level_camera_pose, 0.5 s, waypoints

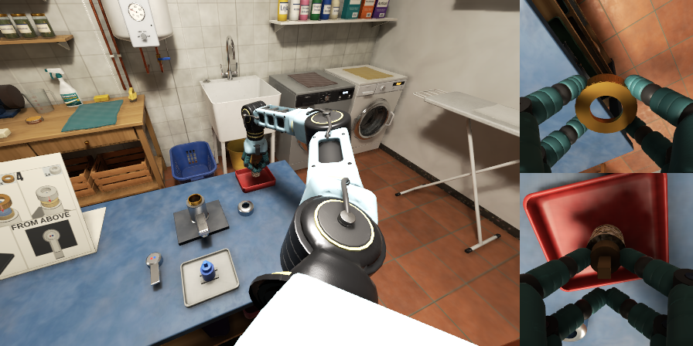R -13 507 656, 1 100 0, 98 -1 17, 19, tips 18 -18 131, 19 17 130, -19 5 127, -19 -6 127. L -531 406 -64, 0 100 0, -17 0 -99, 28, tips 19 21 129, 19 -23 130, -19 -21 130, -19 21 130. Base. Head -66 39. Camera 1449, 0 63 77, 100 0 0
R497627414501600500598499517019t500500500i500500500m500500500r500500500 L367601234500600500483500401028t500500500i500500500m500500500r500500500 B500500500 E500500

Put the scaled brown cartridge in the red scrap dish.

R497633414501600500598499517031t500492500i500507500m500510501r500491501 L367601234500600500481500402013t499475489i503542473m504539475r504461476 B500500501
